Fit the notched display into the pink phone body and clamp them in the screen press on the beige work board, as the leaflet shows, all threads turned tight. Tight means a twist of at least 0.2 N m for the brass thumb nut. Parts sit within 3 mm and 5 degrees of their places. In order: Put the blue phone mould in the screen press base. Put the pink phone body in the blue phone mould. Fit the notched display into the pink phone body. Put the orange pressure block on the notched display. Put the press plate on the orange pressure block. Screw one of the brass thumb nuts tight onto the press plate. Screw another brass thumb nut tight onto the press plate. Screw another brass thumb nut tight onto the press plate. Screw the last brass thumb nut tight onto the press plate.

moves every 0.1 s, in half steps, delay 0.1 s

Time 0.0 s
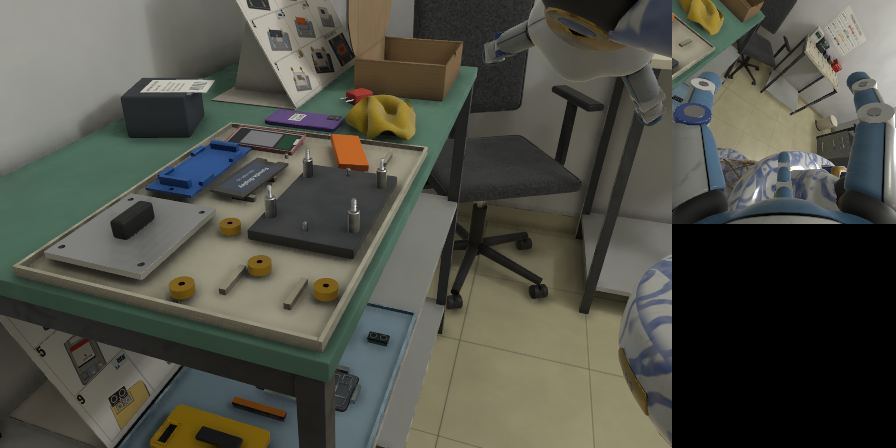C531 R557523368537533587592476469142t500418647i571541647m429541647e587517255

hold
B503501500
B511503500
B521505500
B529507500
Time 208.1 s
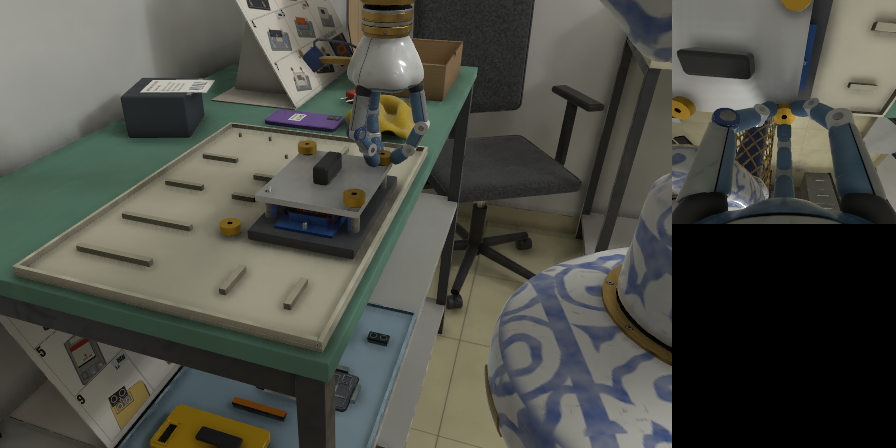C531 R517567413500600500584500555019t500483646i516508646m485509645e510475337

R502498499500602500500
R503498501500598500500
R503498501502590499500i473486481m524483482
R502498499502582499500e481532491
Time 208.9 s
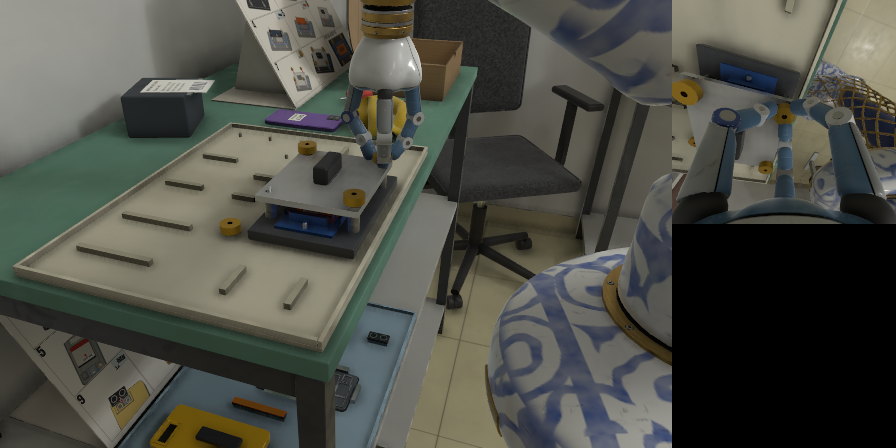C531 R517567413500600500574500432019t500483646i517506646m487511645e501489334

R503498501500580500500
R502498499500566500500i470493482m520477483
R500496500500534500500i471496483m518474483
Ri470499483m517472482
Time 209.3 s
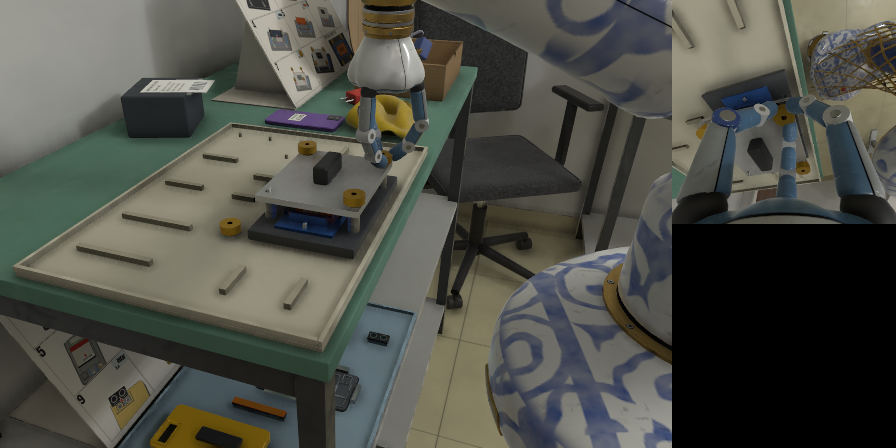C531 R517567413500600500538500407019t500483646i517501645m489515645e499492334

R499498498500502500500m516470482
Ri469500484
Ri469501483m516469481
Rt500512494i482497491m514486491
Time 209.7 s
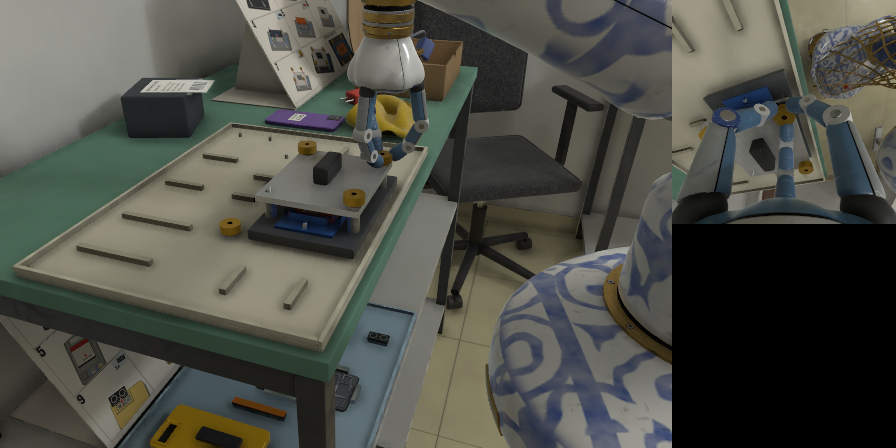C531 R517567413500600500537501407019t500483646i517502645m484509645e499492334

R502496499t500501499i498500499m504501499
Rt500499500i501500500m502503500
Rt500498500m501503500
Rt500498500i501501500m501503500
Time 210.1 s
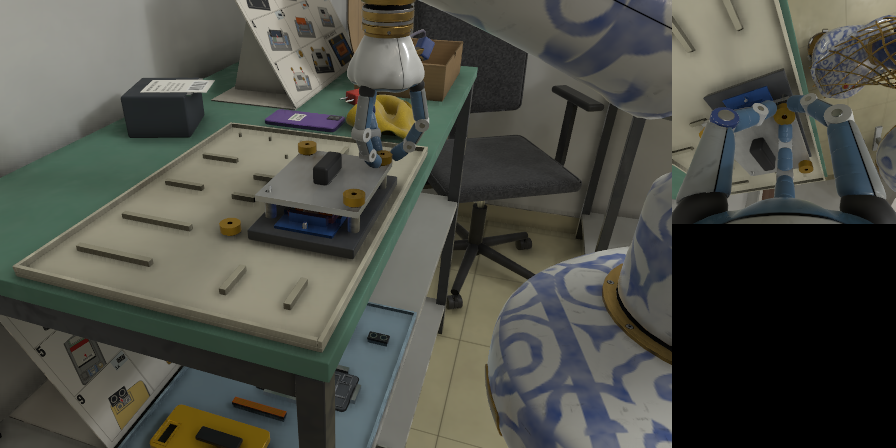C531 R517567413500600500537500407023t500481646i519502646m484512646e499492334

Rt500498499i501502499m500504499
Rt500496500i503506500m497504499
Rt500496500i503508501m495501500
Ri502507502m495498501
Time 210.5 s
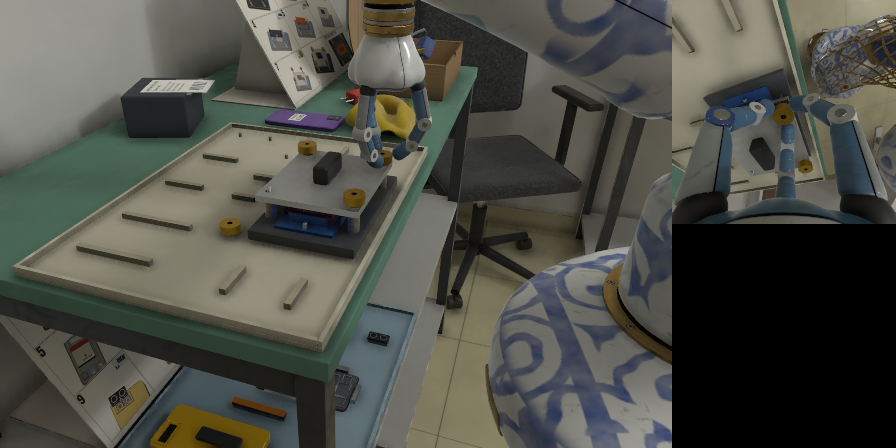C531 R517567413500600500537500407030t500477646i521507645m482516645e499492334

Rt500498501i501505501
R500498500500482500500e500502500
R500498500499446498500i500502500m499499500
R500500500499418498500
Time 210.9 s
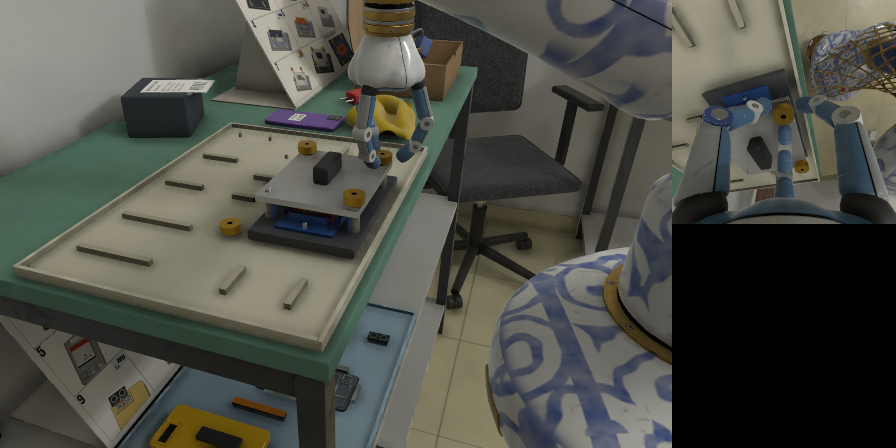C531 R517566413500600500553500415034t500475647i522511646m479513646e500491334

R500500500500408500500e514470502
R500498500498408501500t500506500i495498500m504497500
R500500500500408500500t500511500i491495500m509494500
R500500500500424500500t500512500i490494500m510494500e514476502
